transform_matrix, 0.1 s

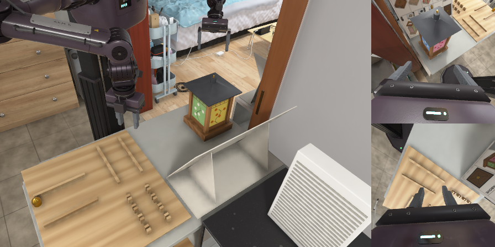R 351 -326 196, 0 1 -100, 98 22 0, 46. L 410 200 267, 29 -58 -76, -90 -44 0, 110. Base. Camera 826 -838 814, -34 66 -67, 87 49 4
right matrix: -0.219 0.976 -0.001 0.351 0.976 0.219 0.007 -0.326 0.007 0.001 -1.000 0.196; gripper: 0.046
left matrix: 0.338 -0.896 0.287 0.410 -0.685 -0.444 -0.578 0.200 0.645 -0.001 -0.764 0.267; gripper: 0.110
base: 0.000 0.000 0.000

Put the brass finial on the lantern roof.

right matrix: -0.328 0.945 -0.001 0.327 0.945 0.328 -0.001 -0.380 -0.001 -0.001 -1.000 0.181
left matrix: 0.339 -0.896 0.287 0.410 -0.685 -0.444 -0.578 0.200 0.645 -0.001 -0.764 0.267
